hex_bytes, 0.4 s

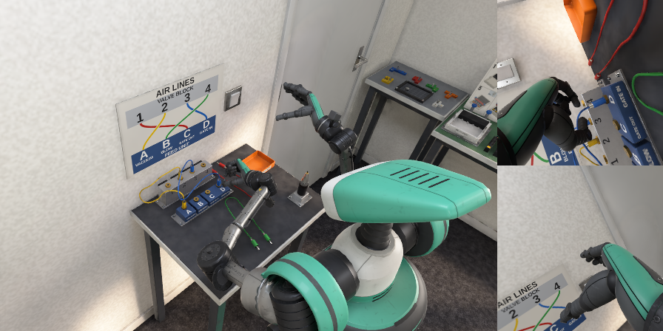R 179 624 978, -93 19 30, 19 -43 88, 96, tips 15 -12 123, 21 106 124, 4 106 125, -13 107 122, -28 104 102. L 13 980 983, -89 45 10, -14 -6 -99, 11, tips 19 -28 106, 18 -64 107, 7 -44 64, -10 -42 57, -22 -41 52. Base. Camera 1076, 8 68 73, 99 -11 0

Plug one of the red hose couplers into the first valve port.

80080080080080080000080080080080080080080080080080080080080080080065EAB77568F4D499F7C577F381F8017F97D98047F37FB84F80180C84280381283F800800800
